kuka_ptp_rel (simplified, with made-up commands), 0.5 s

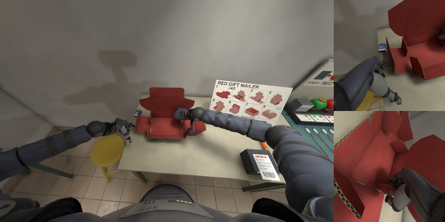R joints 56 36 -85 92 41 -38 -15, 577 -95 818, 45 -20 -87, 28 96 -7, 0, tips 16 36 105, 20 50 106, 6 46 60, -10 43 56, -22 42 51. L joints 34 65 -64 113 47 -39 69, 457 216 837, -11 -47 -88, -98 -7 16, 71, tips 15 12 123, 15 -103 124, 6 -44 74, -10 -40 65, -21 -39 59. Torso joints 735. Base. Head 0 50. Camera 121 1 1443, 65 0 -76, 0 -100 0

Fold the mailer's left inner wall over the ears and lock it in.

R: PTP_REL {A1 -0.01, A2 -0.01, A3 -0.02, A4 -0.08, A5 0.03, A6 0.07, A7 -0.05}
L: PTP_REL {A1 -7.35, A2 -7.36, A3 3.20, A4 6.86, A5 -30.23, A6 -14.59, A7 19.56}
